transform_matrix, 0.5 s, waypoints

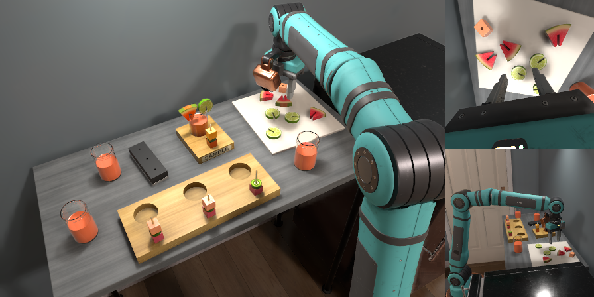R 741 -75 969, 0 1 -100, -85 -53 0, 52. Base. Camera -83 330 1625, 69 -18 -70, -29 -96 -5
matrix: 0.534 -0.845 -0.004 0.741 -0.845 -0.534 0.008 -0.075 -0.009 -0.001 -1.000 0.969; gripper: 0.052
base: 0.000 0.000 0.000

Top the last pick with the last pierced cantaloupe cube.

matrix: 0.825 -0.565 -0.001 0.834 -0.565 -0.825 0.002 -0.138 -0.002 -0.001 -1.000 0.945
